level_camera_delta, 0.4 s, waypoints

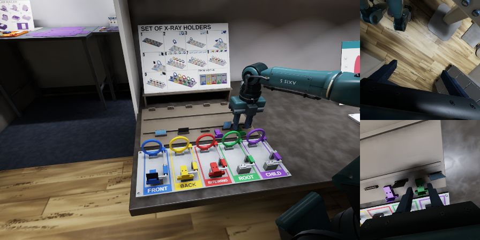R 236 421 521, 0 100 0, 99 0 14, 36. L -455 221 -47, 0 100 0, -87 0 -49, 110. Base. Head -29 37. Camera 463, 0 60 80, 100 0 0

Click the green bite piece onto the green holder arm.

R500521501501500501500 L500500500 B500500500 E501500
